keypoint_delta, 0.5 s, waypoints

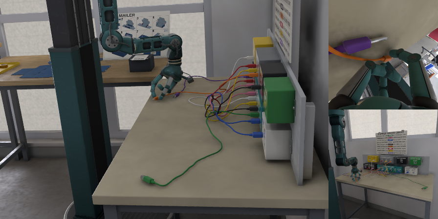R -58 546 1730, -50 76 -40, -60 -65 -47, 37, tips 0 30 107, 22 13 152, -22 13 152. Base. Camera 554, -2 33 94, 100 7 0

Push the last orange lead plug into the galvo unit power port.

R500500500482481486518519514t500500500i473485487m526485488 B500500500
